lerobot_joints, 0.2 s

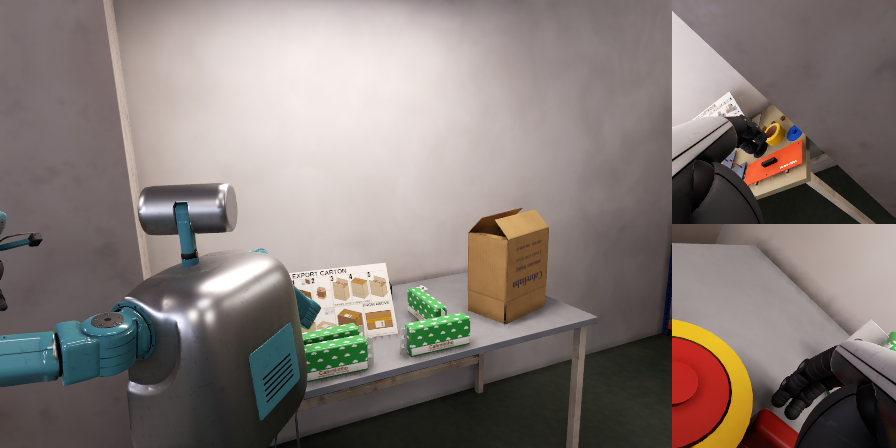R joints -10 42 28 84 40 -52 15, 369 -622 799, 5 7 -100, 80 -59 0, 50, tips 15 14 124, 24 79 125, 7 79 125. L joints 107 62 -48 124 95 -100 43, 385 240 1282, 8 -3 -100, -94 34 -9, 96, tips 15 36 107, 21 -130 107, 4 -131 108. Torso joints 334. Base. Camera -661 779 1607, 40 -89 -21, -92 -40 -5
{"right_j1.pos": -10.1, "right_j2.pos": 41.7, "right_j3.pos": 27.8, "right_j4.pos": 83.9, "right_j5.pos": 40.0, "right_j6.pos": -51.7, "right_j7.pos": 15.0, "right_grip.pos": 52, "right_thumb_x.pos": 15.4, "right_thumb_y.pos": 13.8, "right_thumb_z.pos": 124.2, "right_index_x.pos": 23.7, "right_index_y.pos": 79.2, "right_index_z.pos": 125.4, "right_middle_x.pos": 6.5, "right_middle_y.pos": 79.0, "right_middle_z.pos": 125.1, "left_j1.pos": 107.3, "left_j2.pos": 62.0, "left_j3.pos": -47.7, "left_j4.pos": 123.5, "left_j5.pos": 95.2, "left_j6.pos": -99.5, "left_j7.pos": 42.9, "left_grip.pos": 100, "left_thumb_x.pos": 14.7, "left_thumb_y.pos": 35.9, "left_thumb_z.pos": 106.6, "left_index_x.pos": 21.0, "left_index_y.pos": -130.1, "left_index_z.pos": 107.1, "left_middle_x.pos": 4.3, "left_middle_y.pos": -130.8, "left_middle_z.pos": 108.5, "t1.pos": 334.5, "forward.pos": 0.0, "left.pos": 0.0, "turn_left.pos": 0.0}

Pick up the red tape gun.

{"right_j1.pos": -9.6, "right_j2.pos": 41.3, "right_j3.pos": 27.2, "right_j4.pos": 82.7, "right_j5.pos": 39.8, "right_j6.pos": -50.5, "right_j7.pos": 14.5, "right_grip.pos": 52, "right_thumb_x.pos": 15.5, "right_thumb_y.pos": 14.5, "right_thumb_z.pos": 124.5, "right_index_x.pos": 23.6, "right_index_y.pos": 78.8, "right_index_z.pos": 125.4, "right_middle_x.pos": 6.6, "right_middle_y.pos": 79.4, "right_middle_z.pos": 125.0, "left_j1.pos": 107.3, "left_j2.pos": 62.1, "left_j3.pos": -47.7, "left_j4.pos": 123.6, "left_j5.pos": 95.2, "left_j6.pos": -99.5, "left_j7.pos": 42.9, "left_grip.pos": 100, "left_thumb_x.pos": 14.2, "left_thumb_y.pos": 35.9, "left_thumb_z.pos": 106.5, "left_index_x.pos": 21.0, "left_index_y.pos": -130.0, "left_index_z.pos": 107.2, "left_middle_x.pos": 4.2, "left_middle_y.pos": -130.8, "left_middle_z.pos": 108.5, "t1.pos": 334.5, "forward.pos": -0.1, "left.pos": -0.1, "turn_left.pos": 0.0}
